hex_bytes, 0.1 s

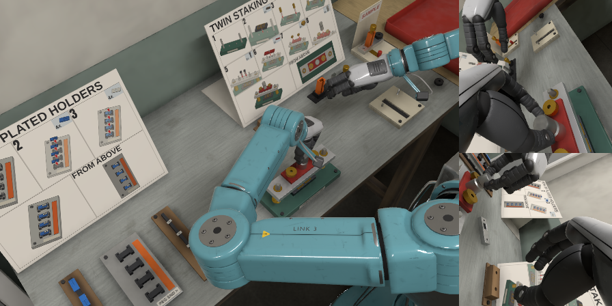R 251 835 794, -47 84 27, -87 -38 -31, 33, tips 15 23 124, 24 71 125, 6 71 125. L 156 865 632, 0 100 0, -57 0 -82, 11, tips 14 -27 125, 16 -61 126, 7 -45 69. Base. Camera 1006, -2 81 59, 100 2 0

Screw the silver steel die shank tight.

800800800800800800A6D800800800800800800800800800800800800800800800FFF7F97F3802812801800800800800800800800
